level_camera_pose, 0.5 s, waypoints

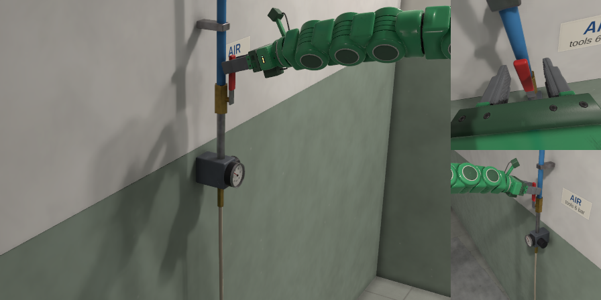R 25 446 1709, -80 34 50, 53 1 85, 54. Camera 1769, 0 36 93, 100 -1 0
R506612677420534550553501585054

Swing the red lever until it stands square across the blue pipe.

R506612677420534550553501585011
